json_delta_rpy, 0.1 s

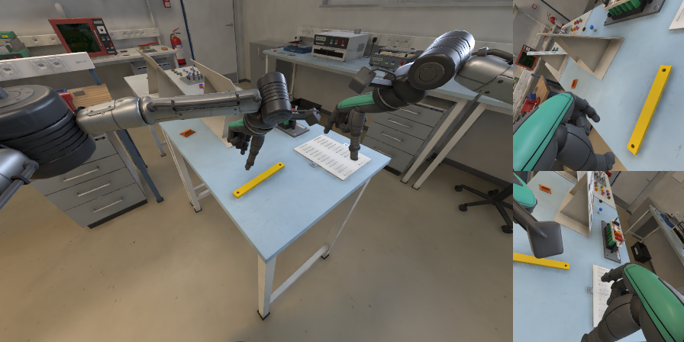R 550 -152 198, 0 5 -100, 94 35 1, 72, tips 15 -12 123, 15 106 124, 6 44 74, -10 40 66, -21 39 59. L 536 84 143, -9 24 -97, -94 -35 0, 33, tips 15 -14 124, 15 -80 125, 6 -44 74, -10 -40 66, -21 -39 59. Base. Head 6 35. Camera 144 11 450, 74 8 -67, 10 -99 -1

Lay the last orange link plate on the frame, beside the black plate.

{"base": {"forward": 1.0, "left": 7.7, "turn_left": -0.7}}
